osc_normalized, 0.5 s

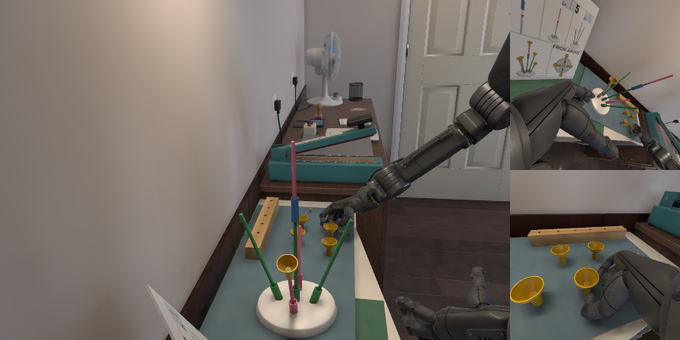R 365 -470 -17, 48 34 -81, 57 -82 0, 19, tips 14 17 90, 14 62 92, 6 37 62, -8 34 55, -18 32 50. L 397 49 191, -22 -96 -15, -88 13 45, 81, tips 13 10 103, 18 -89 104, 3 -90 105, -11 -90 102, -24 -88 86. Base. Camera 678 455 533, -12 -93 -36, -99 15 -5

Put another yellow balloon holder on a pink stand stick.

[0.040, 0.029, -0.037, 0.000, 0.000, 0.000, 0.52, 0.000, 0.000, 0.000, 0.000, 0.000, 0.000, 0.000, 0.000, 0.000, 0.000, 0.000, 0.000, 0.000, 0.000, 0.000, 0.000, 0.000, 0.000, 0.000, 0.000, 0.000, -1.00, 0.000, 0.000, 0.000, 0.000, 0.000, 0.000, 0.000, 0.000, 0.000, 0.000, 0.000, 0.000, 0.000, 0.000, 0.000, 0.000, 0.000, 0.000]
